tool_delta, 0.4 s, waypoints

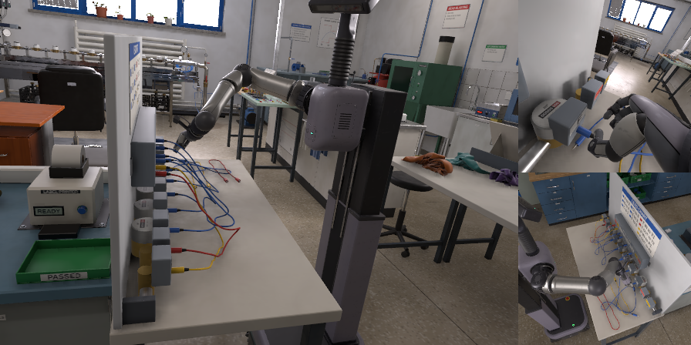R -282 397 1314, -52 85 -11, -19 0 98, 12, tips 15 22 90, 14 57 92, 6 37 62, -9 34 55. Base. Camera 1352, 3 32 95, 99 -10 0

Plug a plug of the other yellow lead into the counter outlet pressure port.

R501499501500500500499t500500500i500501500m500500499r500500500 B500500500
